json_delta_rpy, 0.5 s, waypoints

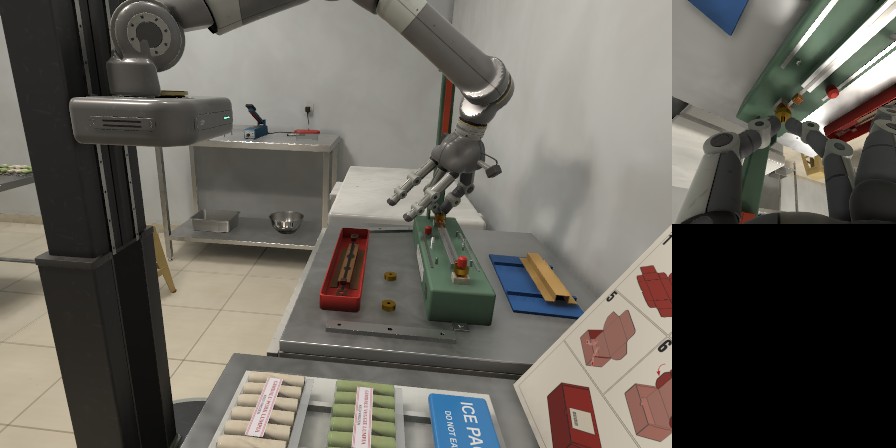R 647 151 111, -18 25 -95, -82 -58 0, 5, tips 0 -17 174, 30 120 161, 0 12 176, -30 122 159. Base. Camera 498 -794 366, -9 94 -32, 99 11 3

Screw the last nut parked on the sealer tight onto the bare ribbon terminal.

{"arm": {"position": {"x": -1.4, "y": 0.3, "z": -9.1}, "rotation": {"roll": 0.0, "pitch": 0.1, "yaw": -10.3}, "grip": 0.09, "thumb": {"thumb_x": 0.0, "thumb_y": -2.3, "thumb_z": 1.0}, "index": {"index_x": 0.0, "index_y": 4.7, "index_z": -4.6}, "middle": {"middle_x": 0.0, "middle_y": 6.2, "middle_z": 2.2}, "ring": {"ring_x": 0.0, "ring_y": 2.8, "ring_z": -2.9}}}
